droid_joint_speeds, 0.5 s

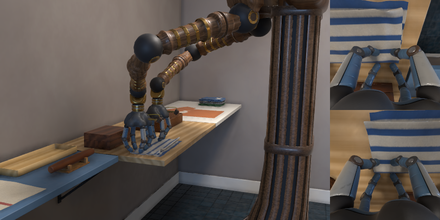R joints 24 73 -116 99 67 -68 38, 567 -10 19, 0 0 -100, 70 72 0, 50, tips 0 -34 179, 34 0 179, 0 35 179, -34 0 179. L joints 53 76 -122 108 65 -65 21, 562 245 20, 0 0 -100, -72 69 0, 50, tips 0 35 179, 34 0 179, 0 -35 179, -35 0 179. Torso joints 464. Base. Camera -209 1913 494, 35 -92 -16, -93 -36 1

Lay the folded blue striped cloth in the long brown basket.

[0.00, -0.01, 0.00, -0.02, 0.00, 0.00, -0.01, 0.79, 0.000, 0.010, 0.000, -0.008, 0.001, 0.001, 0.000, -0.013, 0.001, 0.010, 0.000, 0.000, 0.00, -0.01, 0.00, -0.01, 0.00, 0.00, -0.01, 0.79, 0.000, -0.010, -0.001, -0.010, 0.001, -0.002, 0.000, 0.010, -0.001, 0.011, 0.000, 0.001, 0.000, 0.000, 0.000, 0.000]
